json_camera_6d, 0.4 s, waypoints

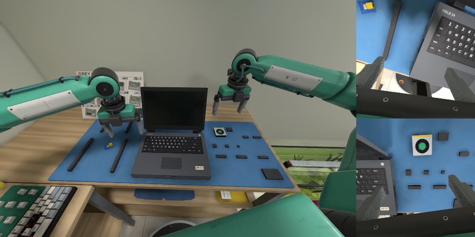R 220 -33 535, 0 75 66, 99 -9 10, 109. L -208 55 477, 0 75 66, 99 -9 11, 104. Base. Camera 1334, 0 -75 -66
{"right": {"position": [0.220, -0.033, 0.535], "rotation": [-0.137, -0.654, 0.744, 0.991, -0.089, 0.103], "gripper": 0.109}, "left": {"position": [-0.208, 0.055, 0.477], "rotation": [-0.142, -0.655, 0.743, 0.990, -0.093, 0.108], "gripper": 0.104}, "base": [0.000, 0.000, 0.000]}

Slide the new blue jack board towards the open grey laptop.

{"right": {"position": [0.212, 0.009, 0.546], "rotation": [0.547, -0.552, 0.630, 0.837, 0.363, -0.410], "gripper": 0.070}, "left": {"position": [-0.281, 0.077, 0.535], "rotation": [0.521, -0.568, 0.638, 0.854, 0.342, -0.392], "gripper": 0.030}, "base": [0.000, 0.000, 0.000]}
